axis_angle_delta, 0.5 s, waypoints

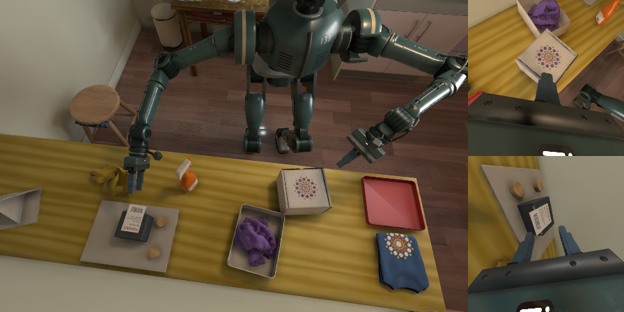R 546 -622 140, 88 -12 -47, 46 -7 88, 49. L 499 114 239, 32 -56 -76, -86 -51 1, 0. Base. Camera 817 -256 979, -43 0 -90, 1 100 0

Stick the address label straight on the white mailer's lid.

right position: 5.0 -0.8 -4.8; rotation: 0.55 -0.26 -0.80 0.2
left position: 0.0 0.0 0.0; gripper: 0.4
base: 0.0 0.0 0.0
